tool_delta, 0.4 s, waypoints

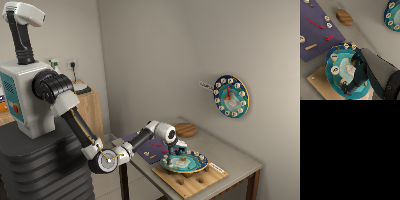R 97 858 1193, -2 100 -6, 62 6 79, 56, tips 12 -13 115, 17 73 108, 6 43 74, -10 40 66, -22 39 60. Base. Camera 1729, -1 41 91, 100 4 0

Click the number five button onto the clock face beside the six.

R502508503501500499481t508538486i499506500m500500500r500500500l500500500 B501500501
